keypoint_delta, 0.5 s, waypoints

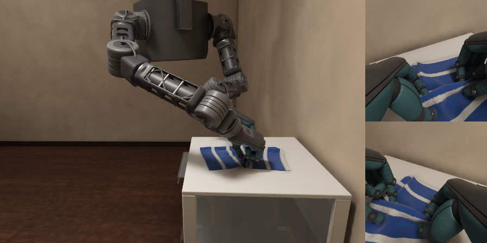R 183 318 674, 3 93 37, 100 0 -10, 0, tips 18 38 121, 18 53 121, 6 44 70, -10 40 62. L 189 314 753, -5 92 -38, -99 -1 11, 13, tips 16 -28 125, 15 -68 125, 6 -44 74, -10 -40 66. Base. Camera 1209, -1 28 96, 100 4 0

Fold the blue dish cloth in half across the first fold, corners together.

R499506503500501500500501500t500522492i502480492m500500494r500501496 L501506501512500501486500504t498490500i500509500m500500500r500500500 B500500500
